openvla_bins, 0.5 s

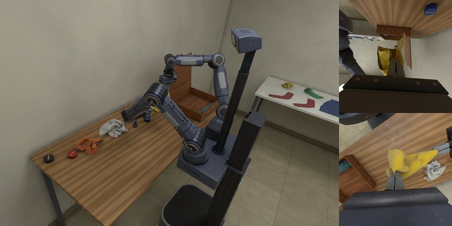R -21 -149 1419, -11 83 55, -84 22 -49, 3. L -125 -25 1382, 53 -18 83, -81 -39 44, 2. Base. Camera 1006, 11 -83 -55

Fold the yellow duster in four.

135 137 148 115 157 152 25 123 114 99 91 109 148 1 128 128 128
